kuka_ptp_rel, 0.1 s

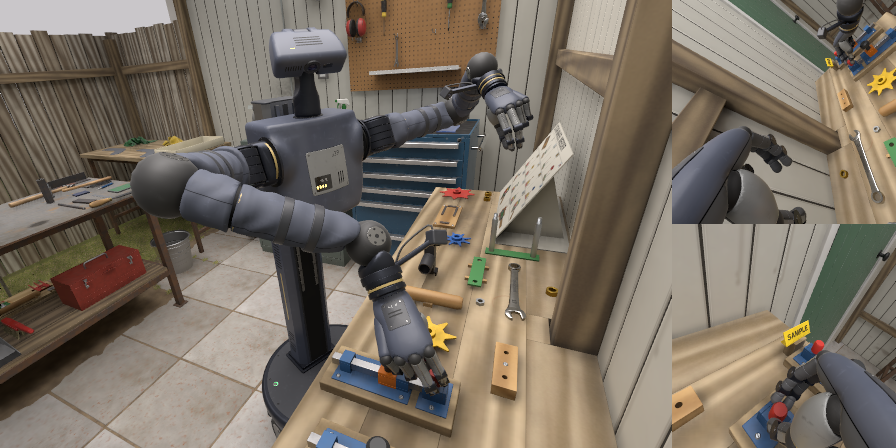R joints 109 42 -124 105 51 -60 125, 627 -206 69, 24 27 -93, 78 -62 2, 13, tips 15 30 124, 24 58 125, 7 59 126, -10 43 56, -22 42 51. L joints 111 82 -76 124 96 -65 -3, 462 280 302, 38 5 -92, -66 72 -23, 47, tips 15 -16 124, 24 -78 126, 7 -78 125, -10 -40 66, -21 -39 59. Torso joints 642. Base. Camera 850 -530 508, -73 54 -42, 62 78 -8

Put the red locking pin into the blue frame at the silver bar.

R: PTP_REL {A1 0.00, A2 -0.10, A3 0.05, A4 -0.19, A5 0.43, A6 -0.10, A7 -0.08}
R: GRIP(15.6)
R: SET_thumb({thumb_x 0.0, thumb_y -2.2, thumb_z 0.0})
R: SET_index({index_x -0.3, index_y 1.6, index_z -0.1})
R: SET_middle({middle_x 0.1, middle_y 1.7, middle_z 0.0})
L: GRIP(47.7)
